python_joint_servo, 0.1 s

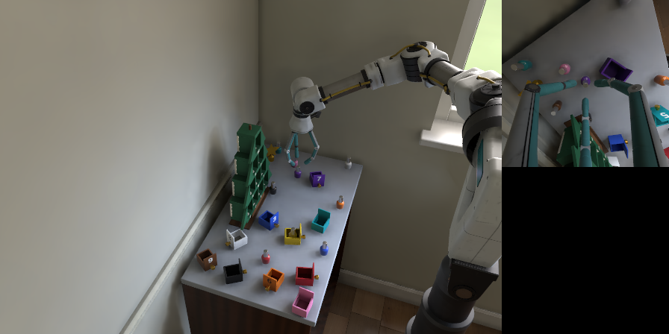R joints 70 65 -95 86 82 -67 -97, 538 -503 860, -1 0 -100, -51 86 0, 41, tips 0 -27 200, 23 14 199, -23 13 200. Torso joints 481. Base. Camera 210 759 1912, 29 -71 -64, -93 -37 -1
arm.servo_j([1.213, 1.130, -1.650, 1.507, 1.427, -1.165, -1.693])
arm.gripper.move(0.041)
arm.move_thumb(0.000, -0.027, 0.200)
arm.move_index(0.023, 0.014, 0.199)
arm.move_middle(-0.023, 0.013, 0.200)
torso.move(0.481)
base.move(0.000, 0.000, 0.000)

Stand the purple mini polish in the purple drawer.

arm.servo_j([1.203, 1.125, -1.653, 1.500, 1.422, -1.152, -1.693])
arm.gripper.move(0.038)
arm.move_thumb(0.000, -0.024, 0.200)
arm.move_index(0.021, 0.012, 0.199)
arm.move_middle(-0.020, 0.011, 0.200)
